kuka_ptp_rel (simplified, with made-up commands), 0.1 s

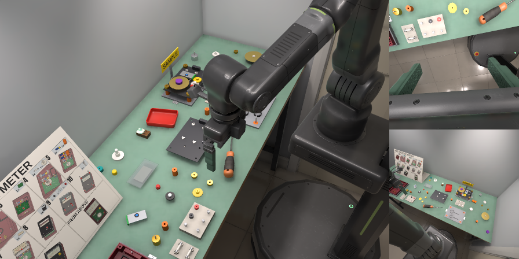R joints -78 25 86 0 69 74, 220 431 282, 0 0 -100, 6 -100 0, 110. Torso joints 492. Base. Camera -84 888 947, 45 -51 -73, -79 -61 -5

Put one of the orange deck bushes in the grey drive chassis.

PTP_REL {A1 0.72, A2 2.60, A3 -2.21, A4 -0.03, A5 -0.36, A6 -5.45}
GRIP(70.0)
